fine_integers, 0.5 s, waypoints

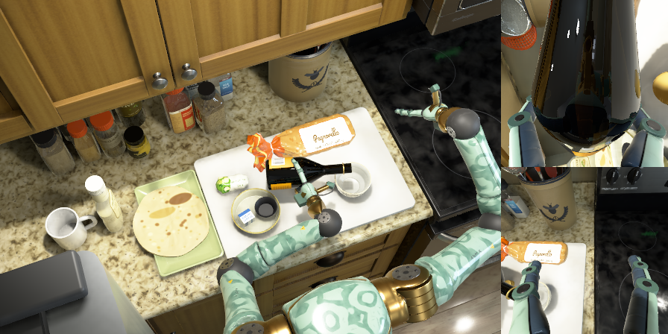R 437 -384 266, 78 7 -62, 9 -100 0, 83, tips 0 -50 96, 0 49 97. L 445 -85 106, 97 9 -21, -21 2 -98, 69, tips 0 41 96, 0 -39 97. Camera -185 226 1477, 44 -14 -89, -34 -94 -2
43738,-38390,26582,-27871,-1190,-13551,8320,0,-4954,9643,0,4902,9685,44537,-8522,10629,-13774,13120,-10190,6870,0,4075,9583,0,-3885,9721

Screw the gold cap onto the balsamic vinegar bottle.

43725,-38388,26588,-27872,-1191,-13553,8320,0,-4950,9645,0,4898,9687,44536,-8561,10536,-13603,13166,-10050,5424,0,196,8913,0,1422,7622
